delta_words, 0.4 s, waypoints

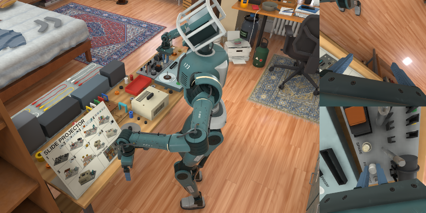R 37 1161 1859, -1 100 -1, -85 0 53, 21. L -150 1051 749, 0 100 1, -4 1 -100, 110. Base. Camera 1201, -1 67 75, 100 1 0

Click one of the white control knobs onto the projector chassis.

R down 16 tipaway 0 close 21 L left 1 up 1 away 2 tipaway 0 B500500500
